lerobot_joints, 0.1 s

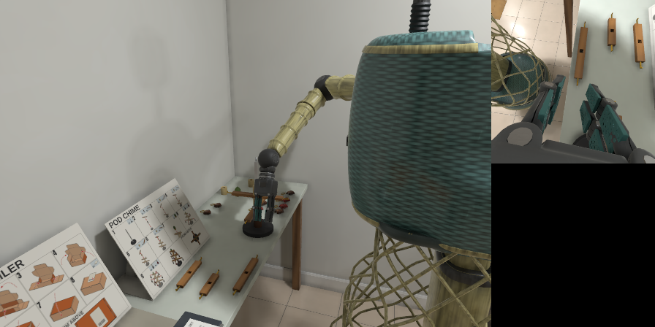R joints 85 53 59 122 86 36 -21, 524 -106 155, -7 50 -87, 99 -7 -12, 37. Torso joints 812. Base. Camera 49 1016 803, 41 -85 -33, -91 -42 -4
{"j1.pos": 85.0, "j2.pos": 52.9, "j3.pos": 58.6, "j4.pos": 122.1, "j5.pos": 85.8, "j6.pos": 35.9, "j7.pos": -21.4, "grip.pos": 33, "t1.pos": 811.6, "forward.pos": 0.0, "left.pos": 0.0, "turn_left.pos": 0.0}

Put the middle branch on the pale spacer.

{"j1.pos": 84.0, "j2.pos": 43.4, "j3.pos": 58.2, "j4.pos": 120.2, "j5.pos": 73.9, "j6.pos": 41.2, "j7.pos": -8.7, "grip.pos": 33, "t1.pos": 811.8, "forward.pos": 0.0, "left.pos": 0.0, "turn_left.pos": 0.0}
